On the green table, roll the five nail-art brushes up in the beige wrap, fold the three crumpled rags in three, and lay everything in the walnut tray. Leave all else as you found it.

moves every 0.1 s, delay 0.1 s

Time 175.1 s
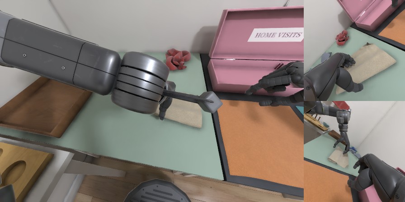C552 R571561298455587521422450537025t515519624i515575625m506543574r490540566l478539559e633550209 L507575302500600500465501406071t515496625i521411625m504411625r487410622l472409609e421506291 E512532

L499507499
L499506499
L499506499e503500501
hold
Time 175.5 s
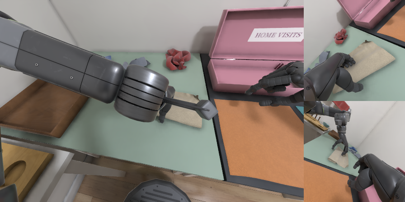C552 R571561298455587521422450537025t515519624i515575625m506543574r490540566l478539559e633550209 L506579301501600500465501406071t515496625i521411625m504411625r487410622l472409609e422508292 E512532

L499501500
hold
hold
hold
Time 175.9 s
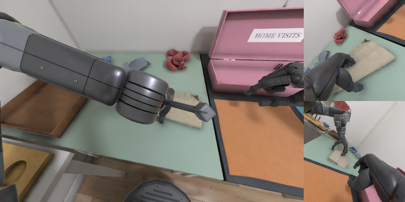C552 R571561298455587521422450537025t515519624i515575625m506543574r490540566l478539559e633550210 L506580301500600500465501406071t515496625i521411625m504411625r487410622l472409609e423508292 E512532

hold
hold
Lt500496500i500506500m500505500r500505500l500505500
L500499500l500505500
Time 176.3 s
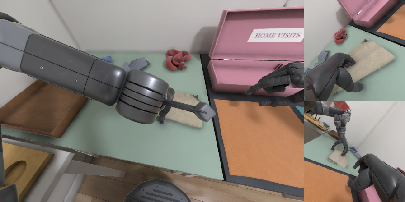C552 R571561298455587521422450537025t515519624i515575625m506543574r490540566l478539559e634550210 L506580301500600500465501406071t515496625i521411625m504411625r487410622l472409609e423508292 E512532

L500499501i500506500m500505500l500503500
L500499501t500496500i500505500m500505500r500505500l499499499
L500499501t500496500i500505500m500505500r500505500l499497498
L500499502t500496500i500505500m500505500r500505500l499496498
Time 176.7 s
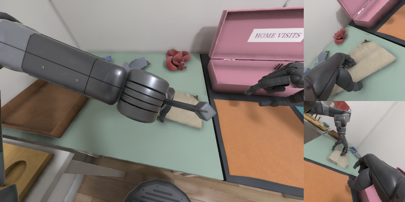C552 R571561298455587521422450537025t515519624i515575625m506543574r490540566l478539559e633550210 L507580302500600500465501406058t515491625i521419625m504418626r487417622l473418611e423508293 E512532

Lt500496500i500505500m500505500r500505500l499492498
L499499501t500496500i500505500m500505500r500505500
L499499501t500496500i500505500m500505500r500505500
L500499501t500496500i500505500m500505500r500505500
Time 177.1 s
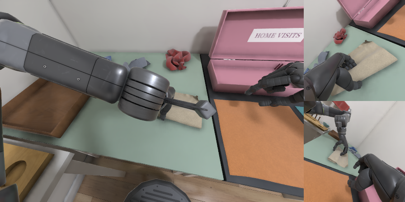C552 R571561298455587521422450537025t515519624i515575625m506543574r490540566l478539559e633550210 L507580303500600500465501406048t515487625i521425625m504424626r488423622l472411609e423508293 E512532

L500499501t500495500i500505500m500506500r500505500
L500499501t500495500i500505500m500506500r500506500
L500499501t500495500i500505500m500506500r500506500
L499499501t500499500i500505500m500506500r500506500
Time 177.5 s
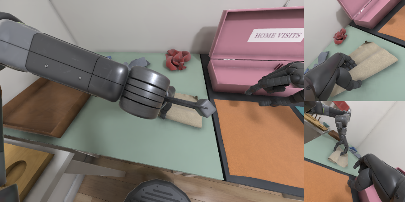C552 R571561298455587521422450537025t515519624i515575625m506543574r490540566l478539559e633550210 L507580304500600500465500406041t515485625i521429626m504429626r488430622l472410609e423508293 E512532

L499499501i500506500m500507500r500506500
L500500502i500506500m500507499r500506500
Li500507500m500508499r500506500
L500499501i500507500m500507499r500506500
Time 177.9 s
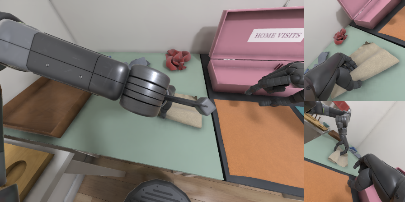C552 R571561298455587521422450537025t515519624i515575625m506543574r490540566l478539559e634550210 L508580304500600500465500406036t515486625i521435626m504436626r488437622l472410609e423509293 E512532

Li500507499m500507499r500506500
L499499500i500508499m500507499r500506500
Li500507499m500506499r500506499
Li500505500m500505500r500506499
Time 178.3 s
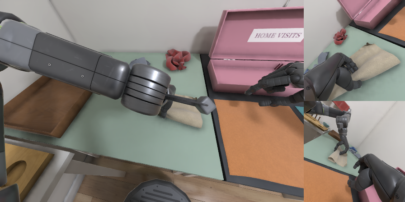C552 R571561298455587521422450537025t515519624i515575625m506543574r490540566l478539559e633550210 L508580305500600500465500406030t515486625i521441626m504442626r488443622l472410609e423509293 E512532

Li500505500m500505500r500506500
Li500505500m500506500
Li500506499m500506499r500505500
Li500507498m500507499
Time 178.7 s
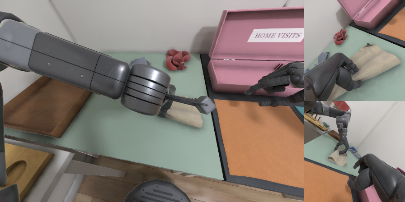C552 R571561298455587521422450537025t515519624i515575625m506543574r490540566l478539559e634550210 L508580305501600500465501406025t515487625i521447626m504447626r488450622l472410609e423509293 E512532

Lt501490499i499504498m500503498
Lt501484498i499505498m501503498
hold
hold
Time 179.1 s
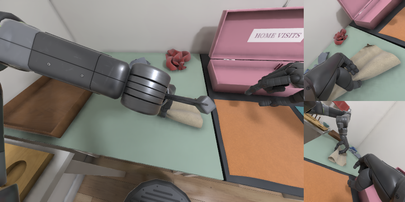C552 R571561298455587521422450537025t515519624i515575625m506543574r490540566l478539559e634550210 L508580305501600500465501406019t515484624i521450625m504450625r488453622l472410609e423509293 E512532

Li500505499m500503499
hold
Lt500491499
Li499505498m500503499
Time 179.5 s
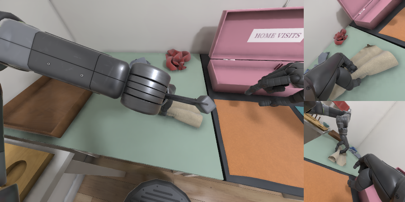C552 R571561298455587521422450537025t515519624i515575625m506543574r490540566l478539559e634550210 L508579305501600500465501406015t515480624i521450625m504451625r488453622l472410609e423509293 E512532

Lt500490499i499505498m500503499
Li499505498
hold
Li500505498m500503499
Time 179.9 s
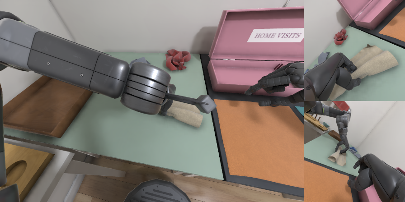C552 R571561298455587521422450537025t515519624i515575625m506543574r490540566l478539559e633550210 L508579305501600500465501406013t515480624i521452625m504452625r488453622l472410609e423509293 E512532

hold
Lt500490498
hold
Lm501503499
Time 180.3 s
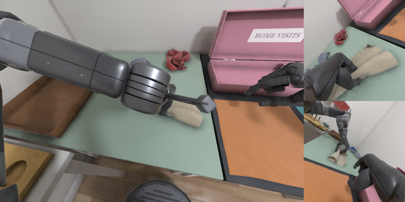C552 R571561298455587521422450537025t515519624i515575625m506543574r490540566l478539559e633550210 L508579305501600500465501406013t515480625i521452625m503452625r488453622l472410609e423509293 E512532

hold
hold
hold
hold
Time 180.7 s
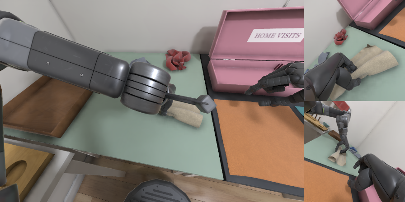C552 R571561298455587521422450537025t515519624i515575625m506543574r490540566l478539559e634550210 L508579305501600500465501406013t515480624i521452625m504452625r488453622l472410609e423509293 E512532

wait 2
L499501499
L499496500500499500500
L499489501501498500500
L499484502502498499500t500490499
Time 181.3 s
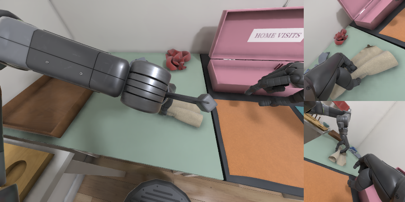C552 R571561298455587521422450538025t515519624i515575625m506543574r490540566l478539559e633550210 L508578305500600500466501406009t515477624i521453624m504453625r488453622l472410609e423508292 E512532

L500481503503498499500t500490499i499505498
L500481504502498499500t501489498m500503499
L501482506502498500500t501488498i499506498
L502483508502498499500t501488497i499507497
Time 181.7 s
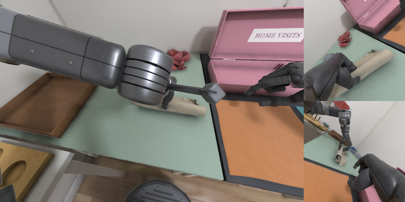C552 R571561298455587521422450537025t515519624i515575625m506543574r490540566l478539559e634550210 L508572307501600503468503405006t515474624i521453624m504454625r488453622l472410609e422506291 E512532

L502484509502498499500t501488497m500503498e502493496
L502485510502497499500t501486497i499508497
L502487511t501487497
L502489512502498500500
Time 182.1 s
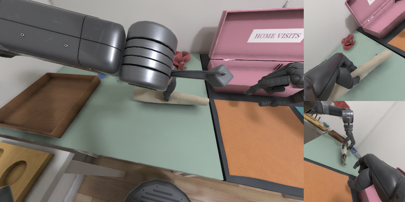C552 R571561298455587521422450537025t515519624i515575625m506543574r490540566l478539559e634550210 L509566311502600506472506404003t516472624i521453625m504455624r487453622l472410609e423503290 E512532

L502489513502498500500t501487497
L502490514502498499500
L503491513502498499500
L501495509
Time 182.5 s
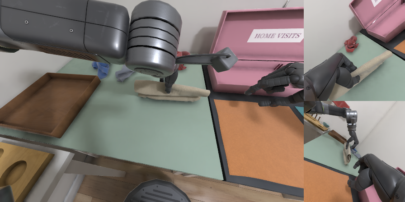C552 R571561298455587521422450537025t515519624i515575625m506543574r490540566l478539559e633550210 L511562317502600508474509404002t516471624i521453625m504455624r487453622l472410609e424503290 E512532

hold
L499499500
hold
hold
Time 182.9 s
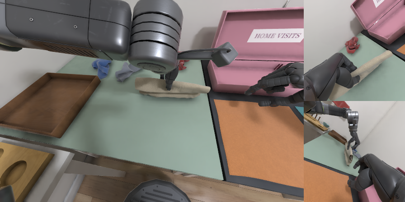C552 R571561298455587521422450537025t515519624i515575625m506543574r490540566l478539559e633550210 L511562318502600509475509404002t516471624i521453625m504455624r487453622l472410609e424503290 E512532

hold
hold
hold
hold
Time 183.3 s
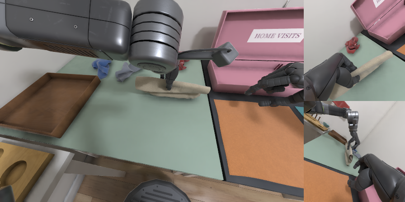C552 R571561298455587521422450537025t515519624i515575625m506543574r490540566l478539559e633550210 L511562318502600509475509404002t516471624i521453624m504455624r487453622l472410609e424503290 E512532

hold
hold
hold
hold
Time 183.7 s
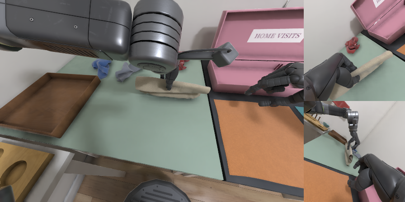C552 R571561298455587521422450537025t515519624i515575625m506543574r490540566l478539559e633550210 L511562318502600509475509404002t516471624i521453624m504455624r487453622l472410609e424503290 E512532

hold
hold
hold
hold
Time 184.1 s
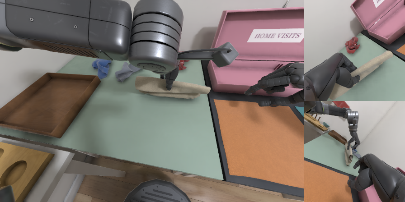C552 R571561298455587521422450537025t515519624i515575625m506543574r490540566l478539559e633550210 L511562318502600509475509404002t516471624i521453624m504455624r487453622l472410609e424503290 E512532

hold
hold
R499496499 L499497499
R498489498501500500500e499499501 L499489498e499508506
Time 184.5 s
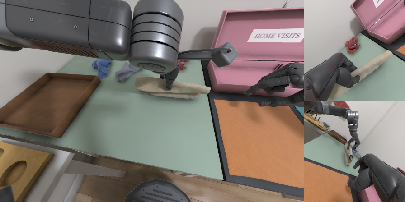C552 R571561298455587521422450537025t515519624i515575625m506543574r490540566l478539559e633550210 L511562318502600509475509404002t516471624i521453624m504455624r487453622l472410609e424503290 E512532

R498480497e497496502 L498479497501500500500e497512510
R498472497501500500500e495492503 L498471497e498511510
R499467497e494490505 L498467497501500499500e500506506
R499472498e493491506 L499472499e502503504
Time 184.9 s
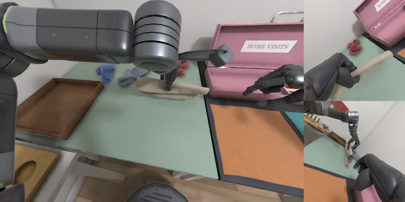C549 R572561302455586523422450537025t515519624i515575625m506543574r490540566l478539559e634557214 L512561322502599510475510404002t516471624i521453624m504455624r487453622l472410609e424514298 E512532

R499477500e493490505 L499477500e502500501
R499478501e492490505 L500478501e503497499
R499477501e492490505 L500478500500500500500e503497498
R499479500e491492506 L499479500e504499498
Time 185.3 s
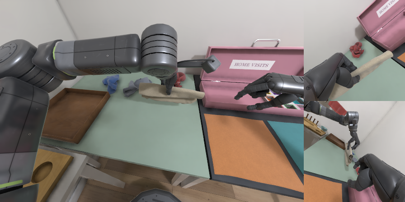C545 R574565311455586523422450538025t515519624i515575625m506543574r490540566l478539559e632567225 L514566332503599510474510404002t516471624i521453624m504455624r487453622l472410609e427529308 E512532

R499480501e489495507 L499480500e505503499
R499484501e487498508 L499484501499500500500e505508499
R499490501499500500500e487503508 Le506514499
R499498501e490508507 L499499501e506517501
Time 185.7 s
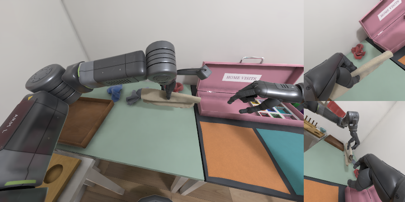C542 R576571318455586523422450538025t515519624i515575625m506543574r490540566l478539559e629578235 L516571339503600509474509404002t516471624i521453624m504455624r487453622l472410609e430543314 E512532

Re495508505 Le504513501
hold
hold
L499496498500500500500
